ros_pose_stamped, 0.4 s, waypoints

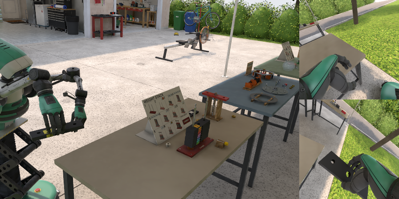R 664 -443 382, 3 2 -100, 77 -63 1, 50, tips 16 13 124, 21 78 126, 3 77 126, -12 76 122, -28 74 109. L 454 39 107, -30 -28 -91, -69 73 0, 48, tips 15 -16 124, 24 -79 125, 6 -79 125, -10 -40 66, -21 -39 60. Base. Camera 1216 -1309 907, -20 91 -37, 97 23 5
right_pose: {position: {x: 0.6635, y: -0.4432, z: 0.3815}, orientation: {x: -0.903, y: -0.428, z: -0.016, w: 0.003}}
right_gripper: {position: 0.0498}
right_thumb: {thumb_x: 0.0158, thumb_y: 0.0131, thumb_z: 0.1244}
right_index: {index_x: 0.0211, index_y: 0.0785, index_z: 0.1255}
right_middle: {middle_x: 0.0034, middle_y: 0.0773, middle_z: 0.1257}
right_ring: {ring_x: -0.0123, ring_y: 0.0758, ring_z: 0.1223}
right_little: {little_x: -0.0275, little_y: 0.0735, little_z: 0.1093}
left_pose: {position: {x: 0.4539, y: 0.0390, z: 0.1071}, orientation: {x: 0.362, y: -0.909, z: 0.077, w: 0.193}}
left_gripper: {position: 0.0478}
left_thumb: {thumb_x: 0.0147, thumb_y: -0.0158, thumb_z: 0.1241}
left_index: {index_x: 0.0236, index_y: -0.0787, index_z: 0.1251}
left_middle: {middle_x: 0.0064, middle_y: -0.0785, middle_z: 0.1251}
left_ring: {ring_x: -0.0097, ring_y: -0.0401, ring_z: 0.0662}
left_little: {little_x: -0.0213, little_y: -0.0392, little_z: 0.0598}
base: {forward: 0.0000, left: 0.0000, turn_left: 0.000}

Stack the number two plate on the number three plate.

right_pose: {position: {x: 0.6620, y: -0.4418, z: 0.3861}, orientation: {x: -0.903, y: -0.428, z: -0.016, w: 0.003}}
right_gripper: {position: 0.0349}
right_thumb: {thumb_x: 0.0170, thumb_y: 0.0531, thumb_z: 0.1125}
right_index: {index_x: 0.0206, index_y: 0.0568, index_z: 0.1213}
right_middle: {middle_x: 0.0044, middle_y: 0.0639, middle_z: 0.1218}
right_ring: {ring_x: -0.0118, ring_y: 0.0691, ring_z: 0.1213}
right_little: {little_x: -0.0275, little_y: 0.0733, little_z: 0.1093}
left_pose: {position: {x: 0.4532, y: 0.0400, z: 0.1075}, orientation: {x: 0.361, y: -0.909, z: 0.077, w: 0.193}}
left_gripper: {position: 0.0480}
left_thumb: {thumb_x: 0.0147, thumb_y: -0.0156, thumb_z: 0.1241}
left_index: {index_x: 0.0241, index_y: -0.0786, index_z: 0.1248}
left_middle: {middle_x: 0.0063, middle_y: -0.0788, middle_z: 0.1251}
left_little: {little_x: -0.0210, little_y: -0.0392, little_z: 0.0599}
base: {forward: 0.0131, left: 0.0092, turn_left: 0.008}
